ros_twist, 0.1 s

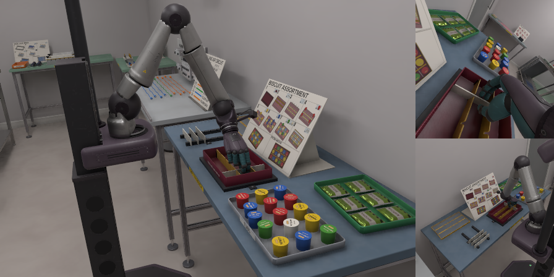R 420 -212 886, 3 -7 -100, -5 -100 7, 17, tips 14 31 124, 24 63 126, 7 62 125, -10 42 59, -22 40 54. Base. Camera -22 -1389 1460, 25 91 -34, 95 -29 -7

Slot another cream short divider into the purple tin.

twist: {linear: {x: -0.002, y: 0.000, z: 0.032}, angular: {x: 0.00, y: 0.00, z: 0.00}}
gripper: {position: 0.017}
thumb: {thumb_x: 0.000, thumb_y: 0.000, thumb_z: 0.000}
index: {index_x: 0.000, index_y: 0.000, index_z: 0.000}
middle: {middle_x: 0.000, middle_y: 0.000, middle_z: 0.000}
ring: {ring_x: 0.000, ring_y: 0.000, ring_z: 0.000}
little: {little_x: 0.000, little_y: 0.000, little_z: 0.000}
cmd_vel: {linear: {x: 0.000, y: 0.000}, angular: {z: 0.00}}
